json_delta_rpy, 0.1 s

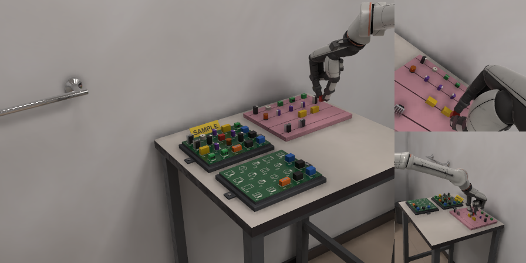R 816 -138 82, 5 2 -100, 100 2 5, 0, tips 21 52 176, 23 79 178, 9 63 90, -14 60 80, -31 59 72. Base. Camera -234 803 654, 81 -39 -44, -47 -88 -8

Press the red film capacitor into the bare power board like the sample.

{"arm": {"position": {"x": -12.9, "y": 23.6, "z": 0.4}}}
